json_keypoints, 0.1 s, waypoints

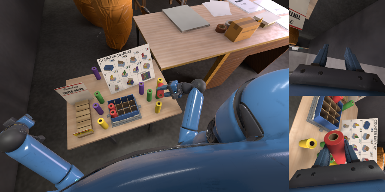R 450 -259 1109, 49 61 -62, 58 31 76, 40. L 475 459 1189, 68 41 -60, -52 86 0, 47. Base. Camera 94 -21 1755, 48 -17 -86, -34 -94 0
{"right": {"points": [390.8, -331.9, 1183.2, 432.6, -268.0, 1086.0, 467.0, -249.7, 1131.1]}, "left": {"points": [392.8, 409.7, 1260.9, 457.4, 487.9, 1188.6, 492.1, 430.6, 1188.6]}, "base": [0.0, 0.0, 0.000]}

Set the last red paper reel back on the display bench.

{"right": {"points": [395.8, -363.7, 1163.4, 436.4, -292.7, 1072.0, 471.3, -285.0, 1107.4]}, "left": {"points": [392.5, 408.6, 1261.2, 457.1, 486.9, 1189.0, 491.8, 429.6, 1189.0]}, "base": [0.0, -0.8, 0.000]}
